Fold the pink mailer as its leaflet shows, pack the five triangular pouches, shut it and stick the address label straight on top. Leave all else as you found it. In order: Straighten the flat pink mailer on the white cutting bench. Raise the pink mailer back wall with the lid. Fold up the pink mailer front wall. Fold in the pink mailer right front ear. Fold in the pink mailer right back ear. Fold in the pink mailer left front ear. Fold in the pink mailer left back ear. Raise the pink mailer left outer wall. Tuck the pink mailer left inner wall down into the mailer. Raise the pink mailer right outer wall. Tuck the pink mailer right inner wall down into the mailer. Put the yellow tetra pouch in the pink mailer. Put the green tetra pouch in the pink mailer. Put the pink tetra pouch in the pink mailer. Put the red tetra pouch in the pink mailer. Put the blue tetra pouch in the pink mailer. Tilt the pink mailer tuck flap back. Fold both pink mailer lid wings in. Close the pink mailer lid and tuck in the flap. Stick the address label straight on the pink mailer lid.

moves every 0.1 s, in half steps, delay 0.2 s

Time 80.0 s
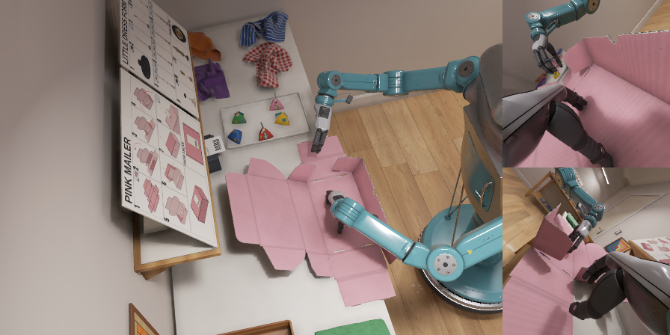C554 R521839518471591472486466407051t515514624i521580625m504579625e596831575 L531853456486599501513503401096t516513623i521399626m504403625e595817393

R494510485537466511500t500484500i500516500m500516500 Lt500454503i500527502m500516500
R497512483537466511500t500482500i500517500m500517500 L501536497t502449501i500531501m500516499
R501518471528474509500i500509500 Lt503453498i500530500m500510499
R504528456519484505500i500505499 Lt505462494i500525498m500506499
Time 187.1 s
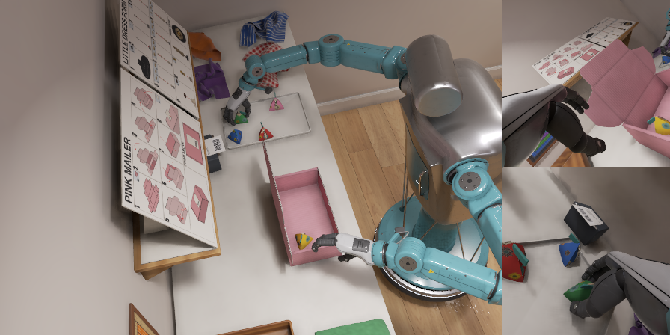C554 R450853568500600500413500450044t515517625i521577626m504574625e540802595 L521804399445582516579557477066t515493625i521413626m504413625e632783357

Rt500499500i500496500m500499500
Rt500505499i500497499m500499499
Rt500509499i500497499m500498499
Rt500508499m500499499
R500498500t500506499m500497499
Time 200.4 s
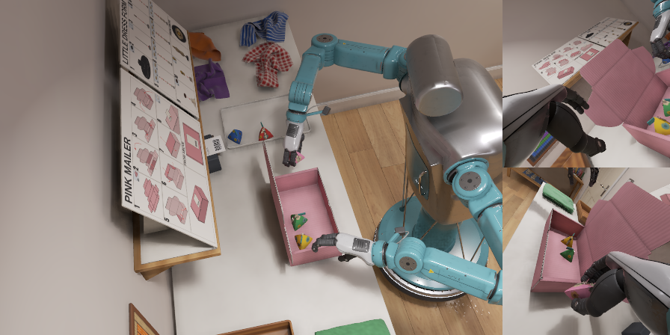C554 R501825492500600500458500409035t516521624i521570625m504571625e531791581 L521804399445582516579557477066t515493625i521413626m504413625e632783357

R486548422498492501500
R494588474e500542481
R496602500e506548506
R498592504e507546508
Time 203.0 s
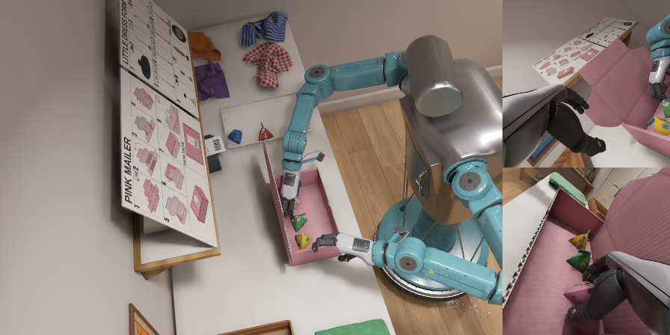C554 R497852468500600500466500406065t515507624i521587626m504587625e527805559 L521804399445582516579557477066t515493625i521413626m504413625e632783357

R500494500
R500474500
R500444500
R500416500
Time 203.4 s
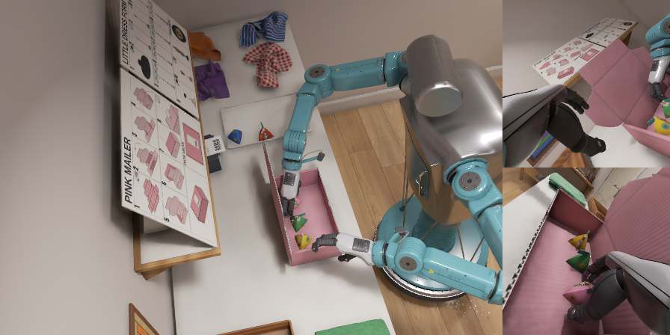C554 R497851468500600500466500406065t515507624i521587626m504587625e527805559 L521804399445582516579557477066t515493625i521413626m504413625e632783357

R500396500e492442498
R507408531500502500500
R516444589500506500500
R523474633500508500500
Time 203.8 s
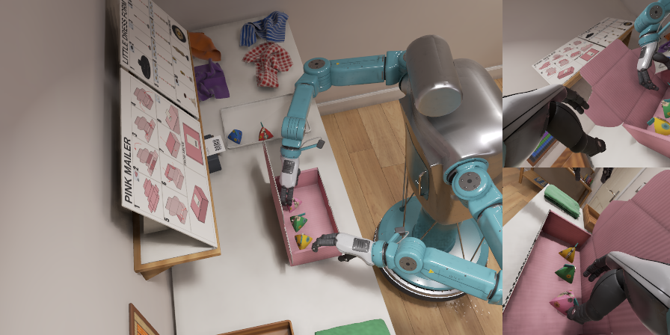C554 R497833469500600500466500406065t515507624i521587626m504587625e525796559 L521804399445582516579557477066t515493625i521413626m504413625e632783357

R527484647501508497500
R511488640501508497500e555494623
R483494627502508499500
R443502611502510499500
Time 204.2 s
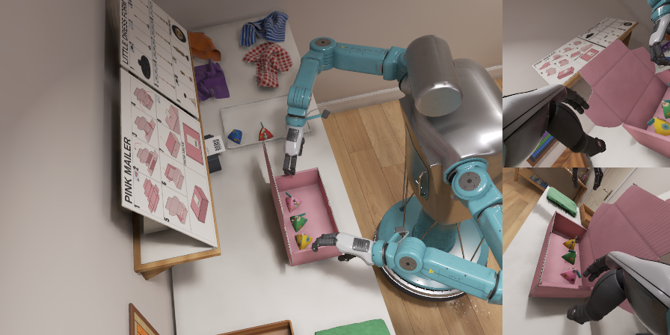C554 R502826495500600499461499408065t515507624i521587626m504587625e531793582 L521804399445582516579557477066t515493625i521413626m504413625e632783357

R405508594502514499500
R391514591502516499500
R402520598502520499500
R426526614500526500500e525502530
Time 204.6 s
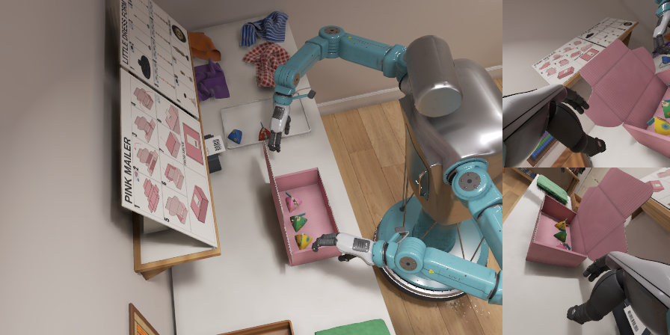C554 R488826518500600500453500412065t515507624i521587626m504587625e540793596 L521804399445582516579557477066t515493625i521413626m504413625e632784357

R453536628500532500500e543502549
R478532607501526502500
R492516553501514502500
R498504513
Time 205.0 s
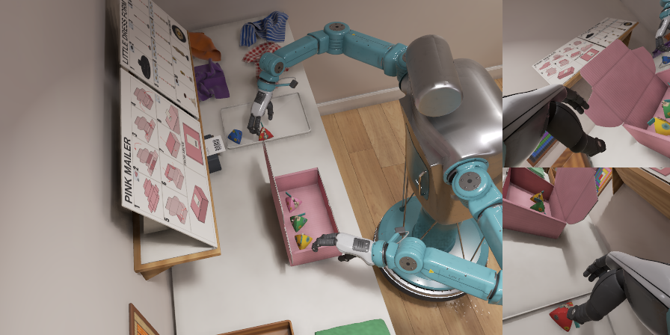C554 R475833543501600500437500422065t515507624i521587626m504587625e545794602 L521804399445582516579557477066t515493625i521413626m504413625e632783357

R500500500
hold
hold
hold
R501532497t500506500i500497500m500495500
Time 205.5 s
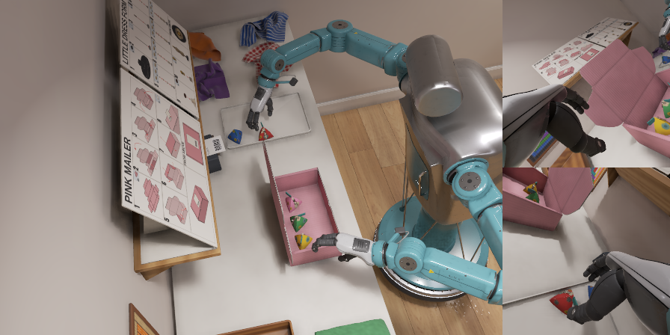C554 R474834547500600500434500425065t515507624i521587626m504587625e548795605 L521804399445582516579557477066t515493625i521413626m504413625e632783357

R501562495
R501574495i500496500m500495500
R501566497500502500500t500504500i500496500m500495500
R500552500t500504500i500496500m500495500
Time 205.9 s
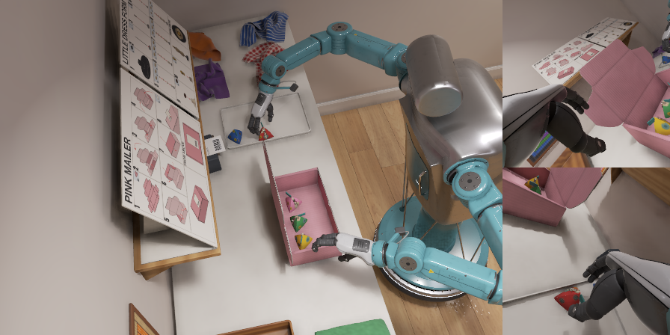C554 R474842546500600500434500425057t515511624i521585626m504583625e548797605 L521804399445582516579557477066t515493625i521413626m504413625e632783357

R500538500t500504500i500496500m500495500
R500520500t500504500i500495500m500495500
Rt500504500i500495500m500495500
Rt500504500i500495500m500495500
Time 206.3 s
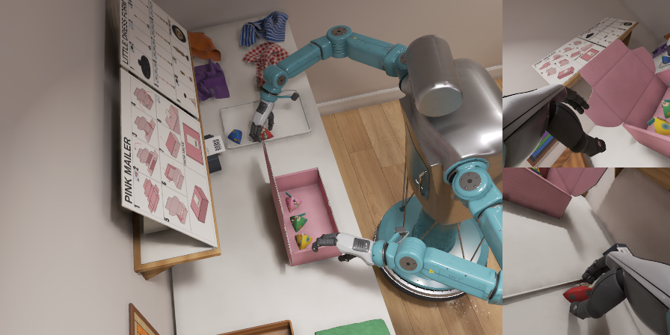C554 R474851545499600499434499425047t515516624i521579625m505577625e549801604 L521804399445582516579557477066t515493625i521413626m504413625e632783357

Rt500504500i500495500m500495500
Rt500499500i500495500m500499500
hold
Ri500495500
hold
Ri500494500
Rt500501500i500499500m500499500
R503508505t500506499i500496499m500497499
R503496505t501508499i500495499
R502474503i500494499
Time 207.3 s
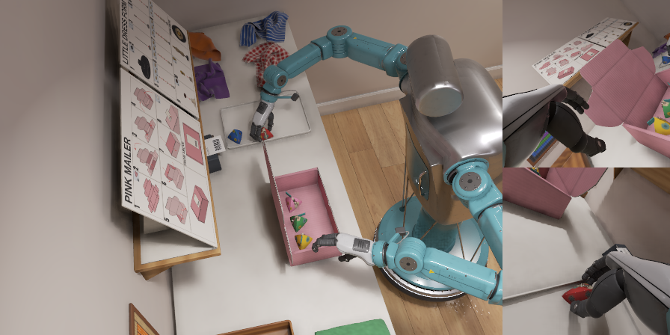C554 R474851545498600498434498425043t515517625i521578626m504573626e549802604 L521804399445582516579557477066t515493625i521413626m504413625e632783357

R500446500i500496500m500496499
R500422500t499502500e496468500
R502416499m500496499e492464498
R502444499t499503500
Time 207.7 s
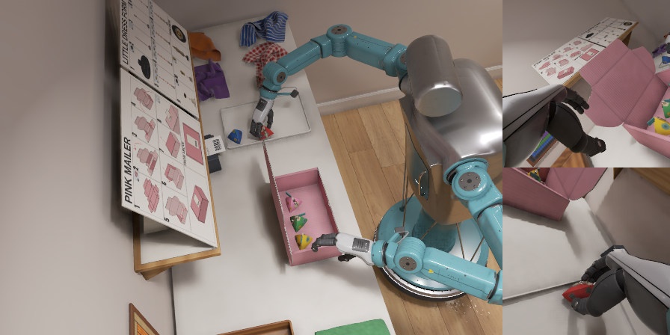C554 R474845546500600500434500425035t516522624i521573625m504571625e548800605 L521804399445582516579557477066t515493625i521413626m504413625e632783357

hold
Ri500499500m500497500
Rt500504499i500498500
R500500500
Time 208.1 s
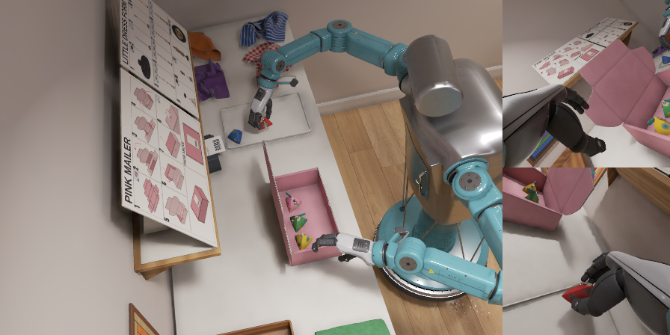C554 R475834546500600500434500425035t515521624i521572625m504570625e548795604 L521804399445582516579557477066t515493625i521413626m504413625e632783357

R504492472500492500500
R512478418500480500500
R525470382500474500500
R540470380500474500500
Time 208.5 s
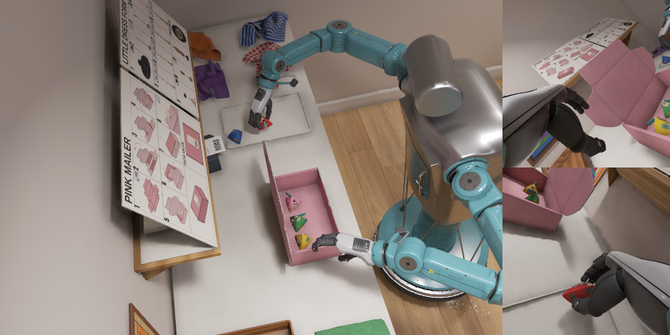C554 R475833544500600500435500424033t515522624i521571625m504569626e547795604 L521804399445582516579557477066t515493625i521413626m504413625e632783357

R563476395500476500500e473488467
R592484412500480500500e490488487
R605488419500484500500t500504500m500496499e496492493
R603490420499488498500t500505500i500498500e488494484
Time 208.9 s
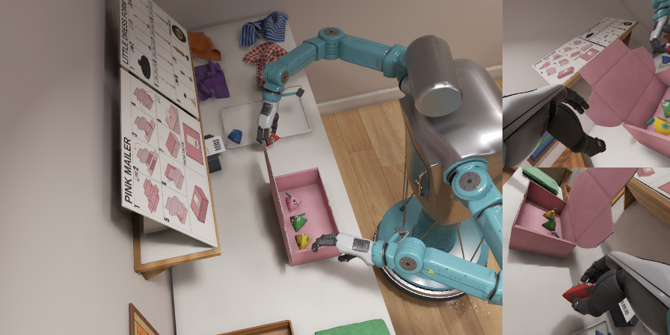C554 R483827520500600500450500413033t515522624i521571625m504569626e539793594 L521804399445582516579557477066t515493625i521413626m504413625e632783357

R582494404499490498500t500506499i500497499
R553498382499492498500t500507499i500497499m500496499
R533500368500494500500m500495499
R527500365500494500500
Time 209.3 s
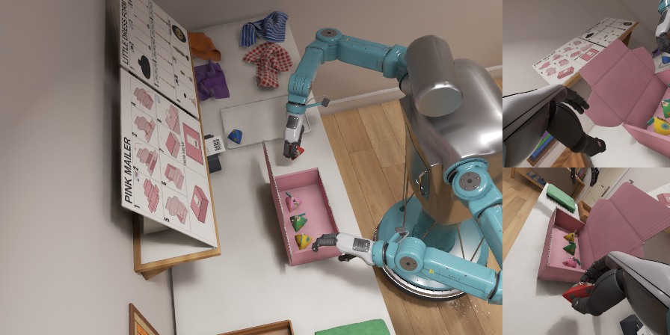C554 R503825501500600500459500409032t515523624i521570625m504569626e535792590 L521804399445582516579557477066t515493625i521413626m504413625e632784357

R527500365e469490381
R527502365498496501500e478488378
R527500365498496501500e489490376
R527500365498494501500e501492373
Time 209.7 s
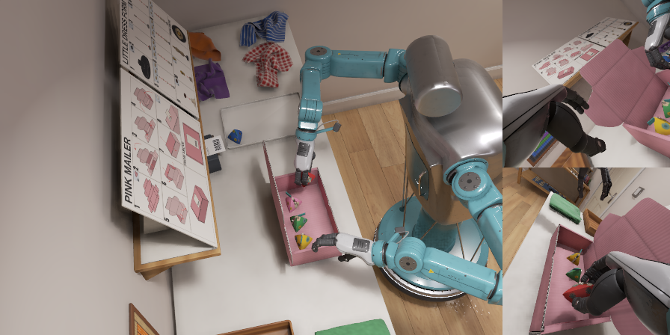C554 R510825473501600501463501407031t515523624i521569625m504568626e526791565 L521804399445582516579557477066t515493625i521413626m504413625e632783357

R519524395e507508403
R509570448e507536456
R498600489e504554495
R497598502e504554507
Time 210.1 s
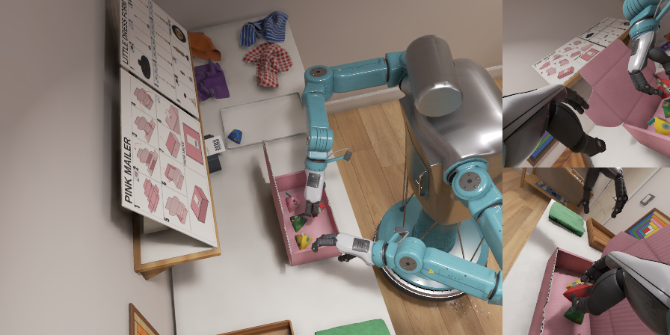C554 R515827446500600501466501406030t515524624i521569625m504568626e525789540 L521804399445582516579557477066t515493625i521413626m504413625e632783357

R499582503t499505499
R498562501t499504499i500499500
R498540501
R500522500
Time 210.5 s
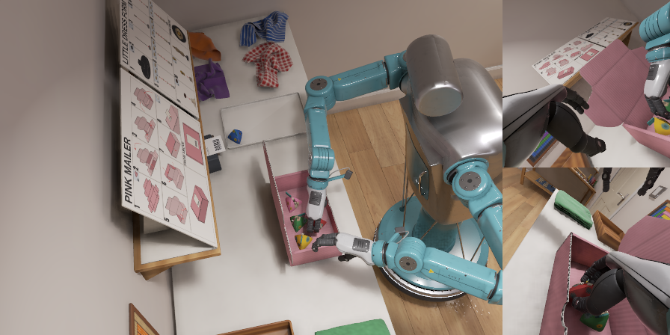C554 R515846444500600500466500406030t515524624i521569625m504568626e526800540 L521804399445582516579557477066t515493625i521413626m504413625e632783357

R500512500
R500508500t500507499
hold
Rt500508499
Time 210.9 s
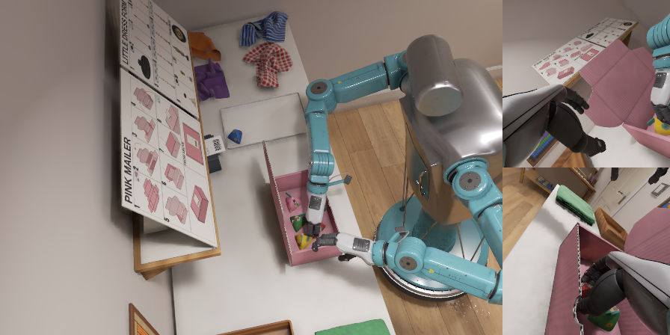C554 R515851444499600499466499406031t515522624i521568625m504567625e527803540 L521804399445582516579557477066t515493625i521413626m504413625e632783357

hold
Rt500506499m501498499
Rt500502500m500499500
Rt500499500i500501500m500501500
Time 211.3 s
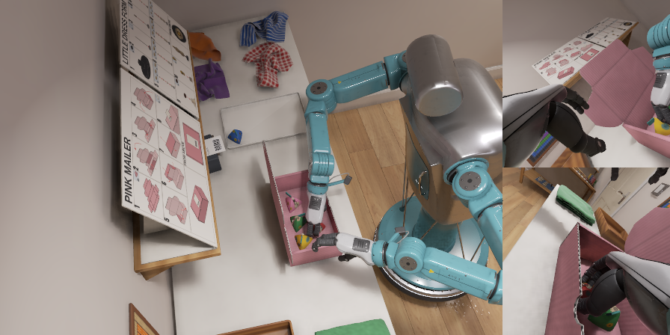C554 R515851444499600499466499406031t515522624i521568625m504567625e527803540 L521804399445582516579557477066t515493625i521413626m504413625e632783357

Rt500498500i500502500m500502500
Rt500498500i500503500m500502500
Rt500498500i500503500m500503500
Rt500495499i500507500m500508500
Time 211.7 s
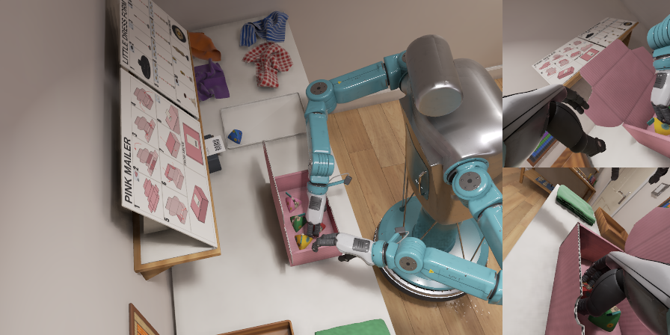C554 R515852444499600499466499406033t515520625i521569624m504568625e527803540 L521804399445582516579557477066t515493625i521413626m504413625e632783357

Rt500490500i500514501m500517500
Rt500488500i500521500m501521500
Ri500511500m501512500
Ri500503500m500503500
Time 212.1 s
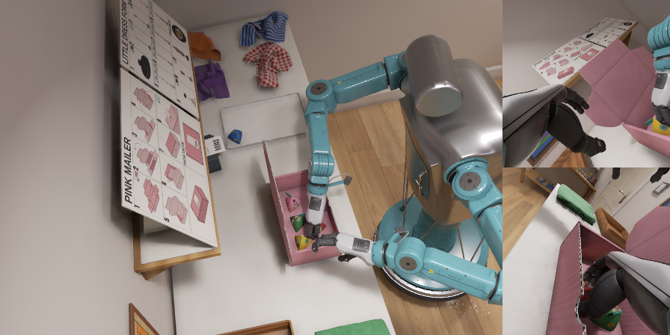C554 R515852444500600500466500406047t515515624i521577625m503577625e527804540 L521804399445582516579557477066t515493625i521413626m504413625e632783357

Rt501499500
hold
R500496500i500499500
R500488500
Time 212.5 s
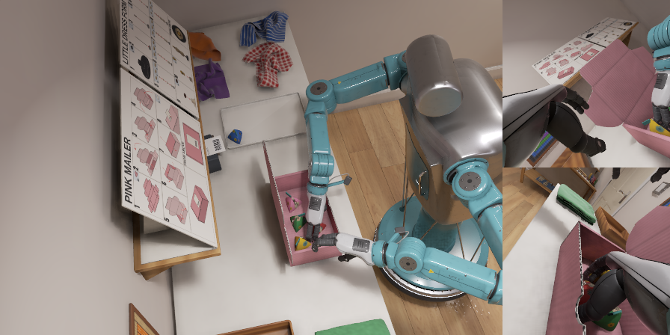C554 R515852444500600500466500406067t515506624i521588625m504588625e527804540 L521804399445582516579557477066t515493625i521413626m504413625e632783357

R500460500
R500430500
R500404500e493444500
R499396510e493438504
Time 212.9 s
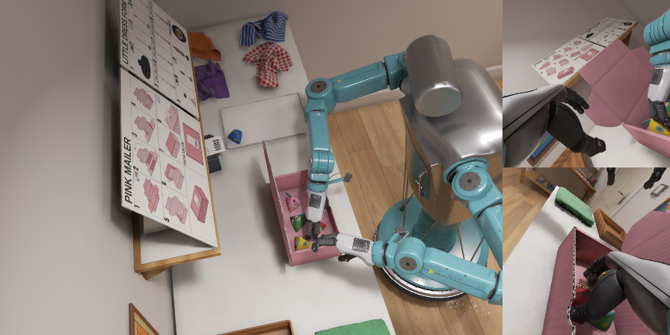C554 R515846444500600500466500406066t515506624i521587625m504588625e526802540 L521804399445582516579557477066t515493625i521413626m504413625e632783357

R490426557500506500500e491460552
R480466610500514500500e493486605
R474490639501518497500e501498630
R473492642501518497500e514500632
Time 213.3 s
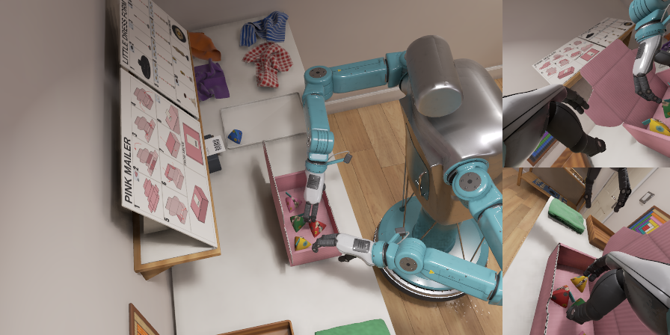C554 R514829452499600500463500407066t515507624i521587625m504588625e525791544 L521804398445582516579557477066t515493625i521413626m504413625e632783357

R475490641502518499500e526500629
R475492641502518499500e538498626
R475492641502518499500
R468494638502520499500
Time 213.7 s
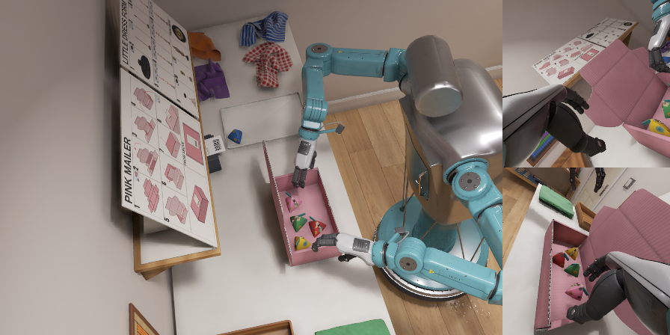C554 R509827482499600499451499413066t515507624i521587625m504588625e527791572 L521804399445582516579557477066t515493625i521413626m504413625e633783357

R442500621502528499500
R412506602502540499500
R393510585502546499500
R385512580500550500500e504496507
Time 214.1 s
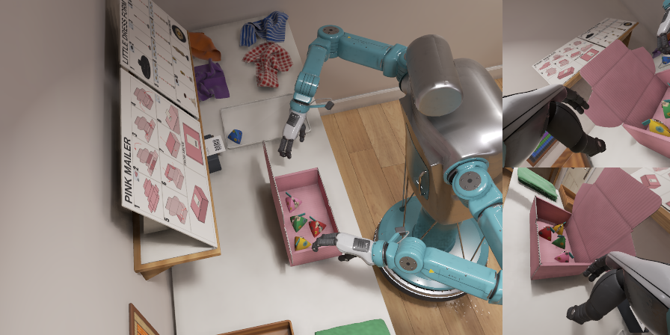C554 R499826509500600500436500423066t515507624i521587625m504588625e538791594 L521804399445582516579557477066t515493625i521413626m504413625e633783357

R384514579500556500500
R385516576501562502500
R388520574501566502500
R388522574501570502500
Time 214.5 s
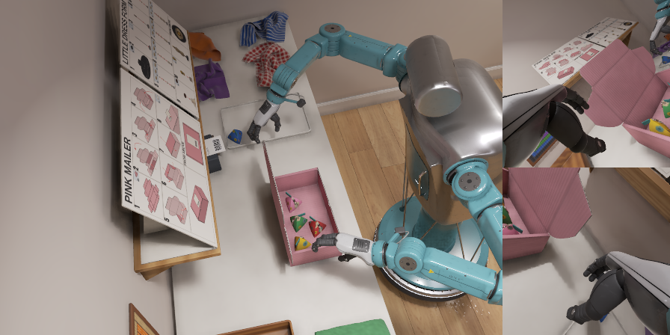C554 R475828527501600499412500453066t515507624i521587625m504588625e540791596 L521804399445582516579557477066t515493625i521413626m504413625e632784357

R388522574501570502500
R397522566501566502500
R436516541501542502500
R476506514
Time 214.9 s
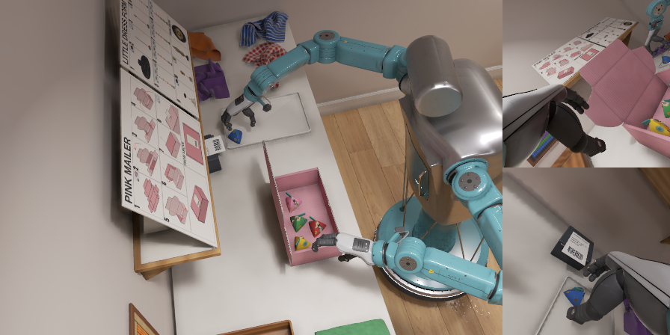C554 R452832543501600499400501501066t515507624i521587625m504588625e535792589 L521804399445582516579557477066t515493625i521413626m504413625e632783357

hold
hold
hold
hold
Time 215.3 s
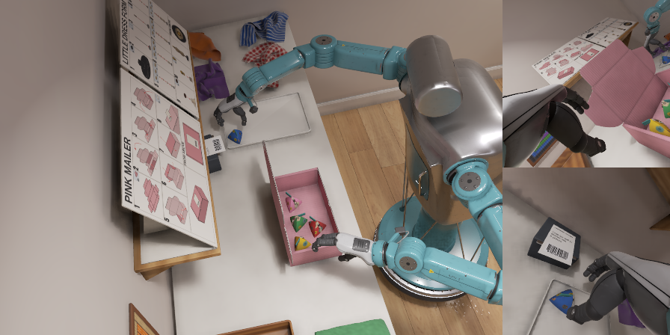C554 R447834547500600499401500514066t515507624i521587625m504588625e532792583 L521804399445582516579557477066t515493625i521413626m504413625e632783357

hold
R498500501
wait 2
R499500498
hold
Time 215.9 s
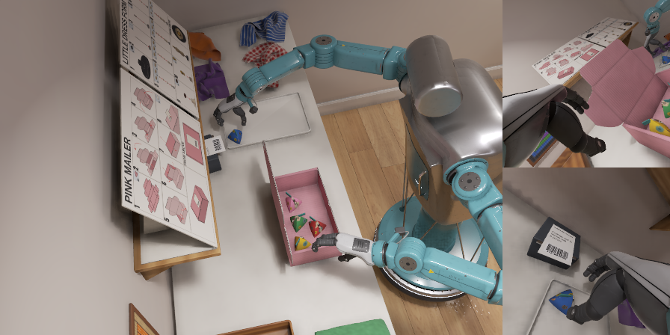C554 R446834547500600500401500514066t515507624i521587625m504588625e532793583 L521804399445582516579557477066t515493625i521413626m504413625e632784357

hold
R498532497500502500500t500505500i500494500m500495500e501506497
R495564496
R496574498i500494500m500495500
R499566498t500504500i500495500m500495500
R500552500t500504500i500495500m500495500
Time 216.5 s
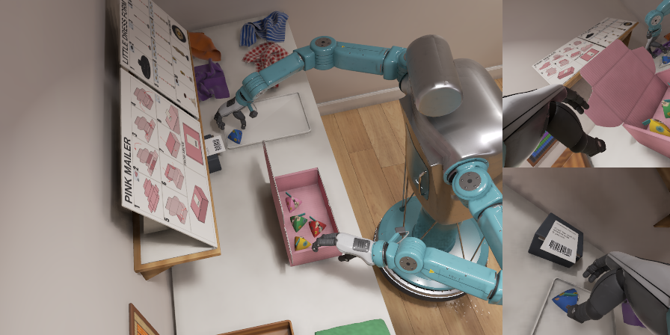C554 R446840546500600500401500514059t516510625i521583625m504584625e532794582 L521804399445582516579557477066t515493625i521413626m504413625e633783357

R500538500t500504500i500495500m500495500
R500520500t500504500i500495500m500495500
R502516499502500499500t500504500i500496500m500495500
Rt499504500m500495500
